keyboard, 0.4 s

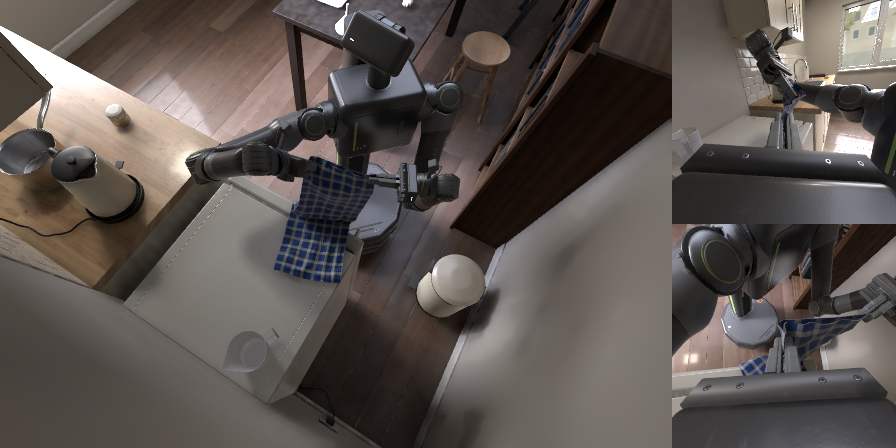R -60 844 546, 55 74 38, 79 -33 -51, 2. L 115 839 505, -99 -5 10, 9 20 98, 3. Camera 1103, 1 92 40, 100 -1 0

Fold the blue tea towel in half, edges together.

R> d1 r9 w5 k2 j1 x2 L> a1 r8 w1 e2 l1 x3
